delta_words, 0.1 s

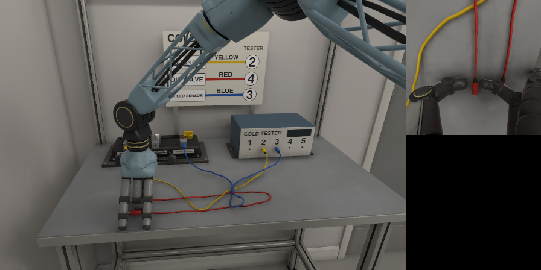R -177 495 661, 0 100 -1, 5 -1 -100, 21, tips 0 -23 157, 30 121 160, 0 21 160, -30 124 157. Camera 498, 0 39 92, 100 -1 0

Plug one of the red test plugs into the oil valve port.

R down 1 near 1 tipaway 0 close 7t500503500i500504496m500496500r500500500
